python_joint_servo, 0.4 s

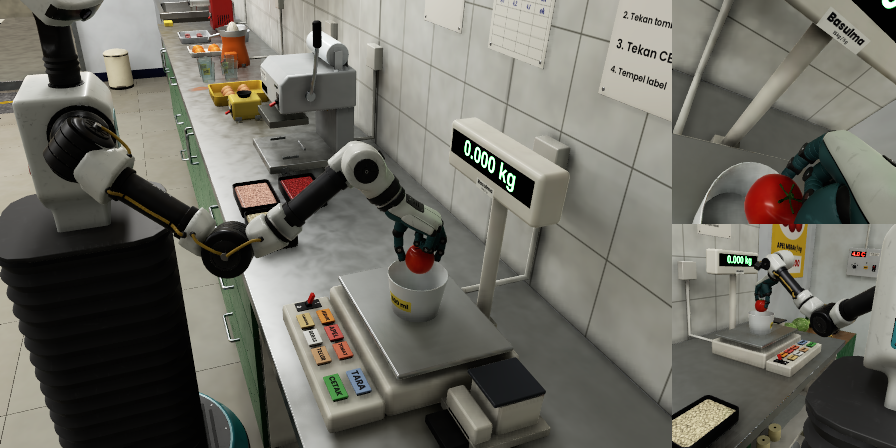R joints 48 25 81 9 -91 15, 605 -449 226, 5 -2 -100, 91 -41 5, 35, tips 15 12 124, 15 79 125, 7 45 63, -10 42 57, -22 42 52. Torso joints 390. Camera 154 -1272 819, 28 82 -49, 95 -32 0
arm.servo_j([0.837, 0.433, 1.416, 0.157, -1.581, 0.267])
arm.gripper.move(0.035)
arm.move_thumb(0.015, 0.012, 0.124)
arm.move_index(0.015, 0.079, 0.125)
arm.move_middle(0.007, 0.045, 0.063)
arm.move_ring(-0.010, 0.042, 0.057)
arm.move_little(-0.022, 0.042, 0.052)
torso.move(0.390)

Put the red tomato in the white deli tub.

arm.servo_j([0.812, 0.433, 1.414, 0.159, -1.554, 0.274])
arm.gripper.move(0.020)
arm.move_thumb(0.015, 0.019, 0.124)
arm.move_index(0.015, 0.073, 0.125)
arm.move_ring(-0.010, 0.042, 0.056)
arm.move_little(-0.021, 0.041, 0.052)
